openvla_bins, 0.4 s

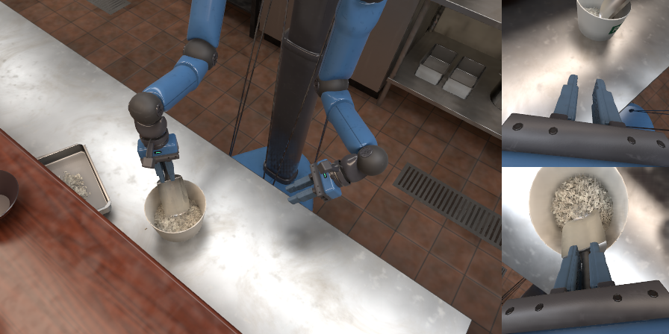R -228 23 1036, 6 71 70, -98 17 -9, 16. L 112 73 1022, -82 40 42, -12 -83 55, 24. Camera 1037, 6 -56 -83

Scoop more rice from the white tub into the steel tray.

128 137 139 87 140 117 0 128 128 128 128 128 128 65
